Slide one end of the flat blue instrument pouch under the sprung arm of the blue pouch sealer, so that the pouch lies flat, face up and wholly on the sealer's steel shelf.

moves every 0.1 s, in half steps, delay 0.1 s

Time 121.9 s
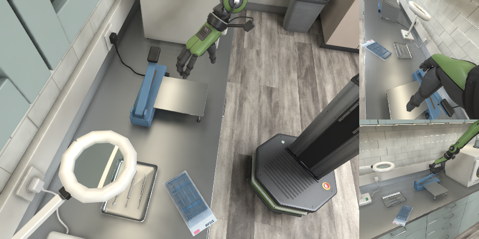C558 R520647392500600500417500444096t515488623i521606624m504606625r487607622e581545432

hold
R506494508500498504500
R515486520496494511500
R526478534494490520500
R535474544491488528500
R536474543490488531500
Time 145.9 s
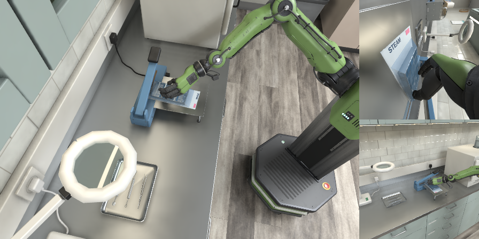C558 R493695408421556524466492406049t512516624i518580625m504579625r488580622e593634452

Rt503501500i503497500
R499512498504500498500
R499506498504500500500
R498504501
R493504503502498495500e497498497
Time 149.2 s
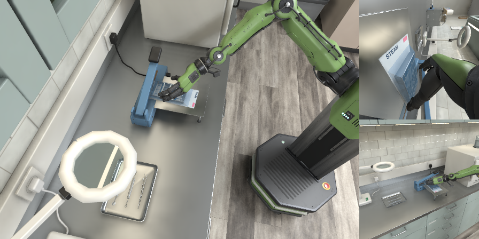C558 R495694406420556520472494404096t515488623i521606624m504606625r487607622e594633454

R502516499500504500500
R502514499500504500500
R499510498500504500500
hold
hold
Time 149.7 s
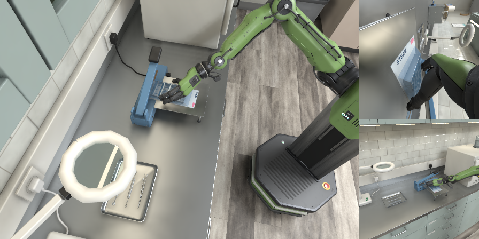C558 R495697406420556523469494405096t515488623i521606624m504606625r487607622e593634453

hold
hold
R500500500
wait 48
R502500499t500512502i500495501m500494500r500494500
Rt500519502i500488501m500488500r500488500
Ri500487501m500488500r500489500
Rt500513500i500488500m500488500r500489500
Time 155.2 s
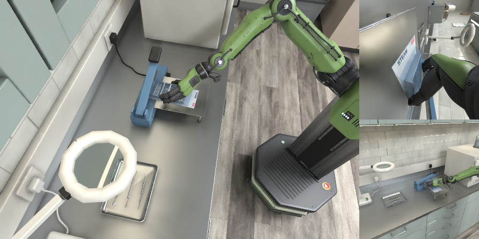C558 R495697406420556523469494405078t515503625i521595625m504596625r487597622e593634453

Rt500497500i500501500m500488500r500489500
Ri500501500m500488500r500489500
Rt500506500i500497500m500502500r500496500
Rt500514500i500493501m500501500
Rt500520500i500490501m500500499
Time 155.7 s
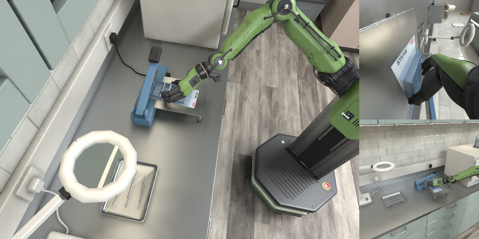C558 R495697406420556523469494405073t515504624i521594625m504591625r487586622e593634453

Ri500489501m500494500
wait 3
Rm501495499
hold
hold
R500498500
R500494500500498500500
R496494500
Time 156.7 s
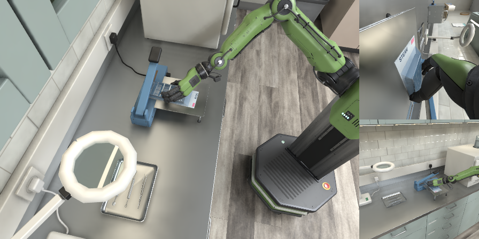C558 R495697406420556522469494405067t515507625i521591626m504588625r487587622e594634454

R492494501500500500500t500514499i499491500m500495500r500499500
R488496503500502500500
R487498506499502498500
R489498505500500496500
R493500503499498494500
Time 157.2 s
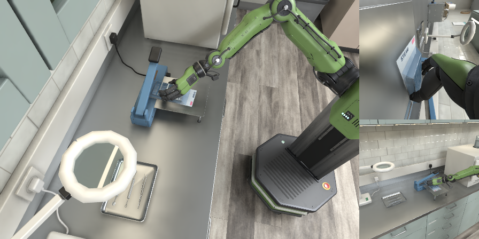C558 R492696408422558523468494405066t515508625i521591626m504588625r487586622e593633452

R496502502499498494500
R498504501498498495500
R500502500498500496500
R500502500498500496500
hold
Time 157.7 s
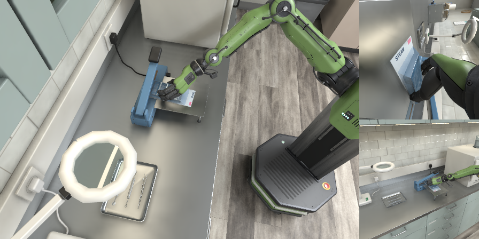C558 R492697408424561521469494405066t515509625i521591626m504588625r487586622e592634451

hold
Rt500509500i500493501m500496500
Rt500503500i500498500m500499500
R499500498t500499500i500501500m500501500r500501500
Rt500498500i500502500m500503500r500503500
Rt500497500i500503500m500504500r500504500
Rt500496500i500504500m500505500r500505500
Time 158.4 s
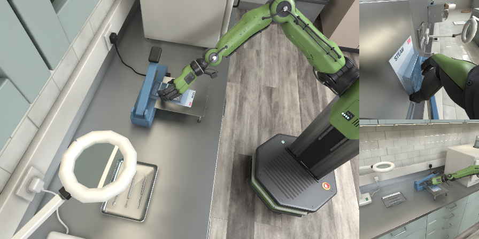C558 R492697408424562521469494405070t515506625i521593626m503589625r487588622e592634451

Rt500485500i500511499m501513500r500512500
Rt500482498i500511498m501517499r500517500
R500494500500498500500t500487498m501513500
R502486499m500506500
R504474500497496503500
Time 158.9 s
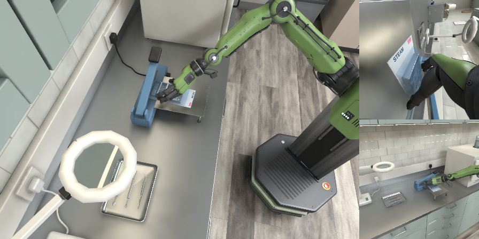C558 R492696408424562521470495405096t515488623i521603625m504607625r487606622e593633451

R509466500495492504500
R522458499492492508500
R531452495488492512500
R544452491485494520500
R552454488486498528500
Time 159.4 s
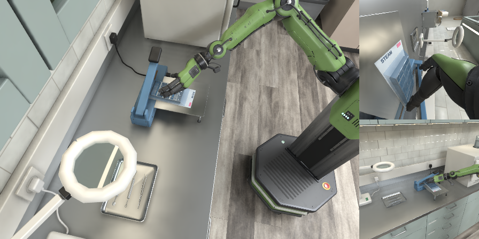C558 R496686407419557512476486404096t515488623i521602625m504607625r487606622e599634463

R544468491490502526500
R531482495494506520500
R514494498
hold
hold
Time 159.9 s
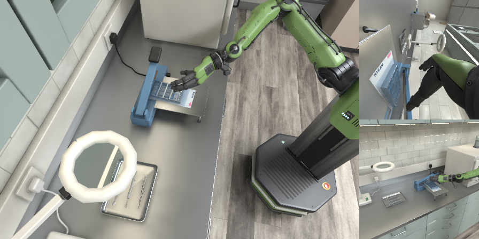C558 R505679405410543510477475406096t515488623i521602625m504607625r487606622e603640472

hold
hold
hold
hold
hold
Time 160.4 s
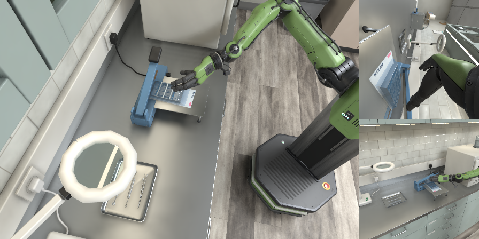C558 R505679405410543510478475406096t515488623i521602625m504607625r487606622e603640472

hold
hold
hold
hold
hold
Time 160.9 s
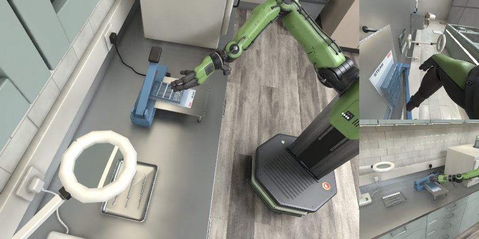C558 R504679405410543510478475406096t515488623i521602625m504607625r487606622e603640472

done
